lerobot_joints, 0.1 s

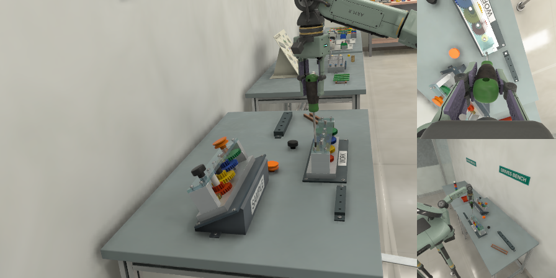R joints -68 123 70 83 57 111 -75, 673 134 279, 0 0 -100, -73 68 0, 33. Torso joints 603. Base. Camera 915 1337 568, 5 -95 -32, -99 -2 -11
{"j1.pos": -68.0, "j2.pos": 123.4, "j3.pos": 69.8, "j4.pos": 83.1, "j5.pos": 56.7, "j6.pos": 110.6, "j7.pos": -74.6, "grip.pos": 27, "t1.pos": 603.4, "forward.pos": 0.0, "left.pos": 0.0, "turn_left.pos": 0.0}

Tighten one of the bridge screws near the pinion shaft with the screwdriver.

{"j1.pos": -67.7, "j2.pos": 123.6, "j3.pos": 69.8, "j4.pos": 83.0, "j5.pos": 56.6, "j6.pos": 110.6, "j7.pos": -74.8, "grip.pos": 0, "t1.pos": 603.4, "forward.pos": 0.0, "left.pos": 0.0, "turn_left.pos": 0.0}
